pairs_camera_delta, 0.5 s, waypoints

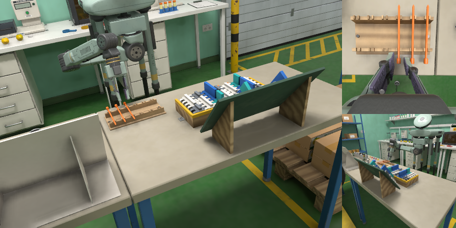R -215 -79 1269, 24 95 20, -91 29 -29, 24. Base. Camera 1462, -10 -86 -51

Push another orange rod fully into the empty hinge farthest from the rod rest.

position x=+3 y=+22 z=+15 rotation rx=+0.4 ry=+0.2 rz=+0.6 | base forward=+0 left=+0 turn_left=+0.0
